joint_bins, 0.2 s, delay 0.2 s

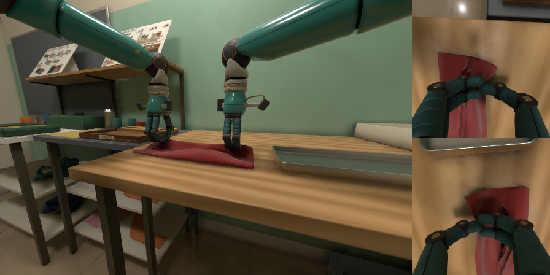R joints 128 25 -86 68 100 -83 -110, 554 76 23, 2 -1 -100, -100 1 -2, 0, tips 0 -7 129, 12 3 130, -12 4 130. L joints 132 81 -108 96 -75 72 37, 555 313 24, 2 0 -100, 100 -1 2, 0, tips 0 7 130, 12 -5 130, -12 -5 130. Torso joints 325. Base. Camera 176 30 122, 93 31 -18, 32 -95 0

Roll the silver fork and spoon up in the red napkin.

135 136 127 155 120 133 149 0 128 128 128 128 128 128 128 128 128 134 144 130 152 116 124 140 0 128 128 128 128 128 128 128 128 128 128 128 128 128
